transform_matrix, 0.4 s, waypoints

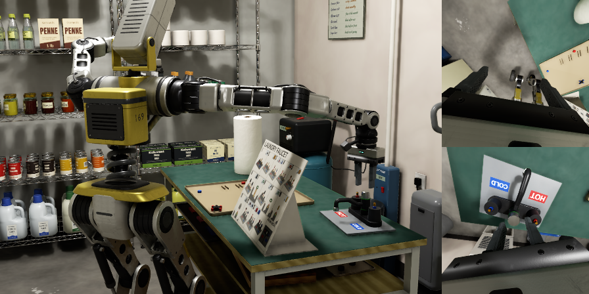R 325 -685 131, 1 0 -100, 40 91 0, 40. L 511 264 410, 0 0 -100, 2 -100 0, 110. Base. Camera -1358 -988 581, 88 43 -19, 44 -90 -2
right matrix: -0.914 0.405 0.007 0.325 0.405 0.914 -0.003 -0.685 -0.008 0.000 -1.000 0.131; gripper: 0.040
left matrix: 1.000 0.024 0.000 0.511 0.024 -1.000 0.000 0.264 0.000 0.000 -1.000 0.410; gripper: 0.110
base: 0.000 0.000 0.000

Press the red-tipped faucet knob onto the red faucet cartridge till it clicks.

right matrix: -0.999 -0.034 0.001 0.332 -0.034 0.999 0.005 -0.627 -0.001 0.005 -1.000 0.201
left matrix: 1.000 0.024 0.001 0.511 0.024 -1.000 0.000 0.264 0.001 0.000 -1.000 0.409
